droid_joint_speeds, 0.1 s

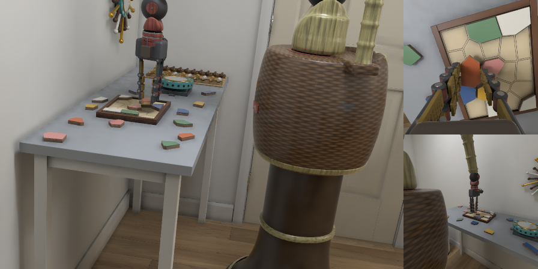R joints 13 31 31 98 0 20 -77, 533 -120 70, 0 0 -100, 89 -45 0, 35. Torso joints 309. Base. Camera 601 1467 457, -15 -94 -30, -99 13 10

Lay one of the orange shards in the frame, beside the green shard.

[-0.13, 0.11, 0.03, -0.09, -0.09, -0.11, -0.32, 0.76, 0.000, 0.000, 0.000, 0.00]
